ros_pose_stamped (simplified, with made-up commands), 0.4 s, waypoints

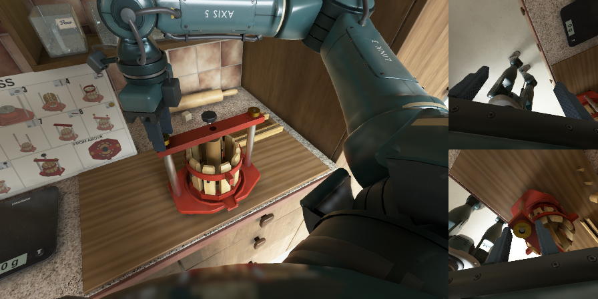R 405 -143 1147, 1 0 -100, 74 -68 1, 40. L 282 281 1244, 0 0 -100, 65 -76 0, 110. Base. Head -38 45. Camera 94 -50 1410, 56 -44 -70, -61 -79 0
right_pose: {position: {x: 0.4050, y: -0.1427, z: 1.1473}, orientation: {x: 0.915, y: 0.403, z: 0.003, w: 0.002}}
right_gripper: {position: 0.0398}
left_pose: {position: {x: 0.2822, y: 0.2810, z: 1.2442}, orientation: {x: -0.939, y: -0.345, z: 0.000, w: 0.001}}
left_gripper: {position: 0.1100}
base: {forward: 0.0000, left: 0.0000, turn_left: 0.000}
head: {pan: -0.661, tilt: 0.779}

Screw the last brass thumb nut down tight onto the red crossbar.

right_pose: {position: {x: 0.4046, y: -0.1429, z: 1.1473}, orientation: {x: 0.909, y: 0.416, z: 0.002, w: 0.002}}
right_gripper: {position: 0.0349}
left_pose: {position: {x: 0.2820, y: 0.2809, z: 1.2442}, orientation: {x: -0.939, y: -0.345, z: 0.000, w: 0.001}}
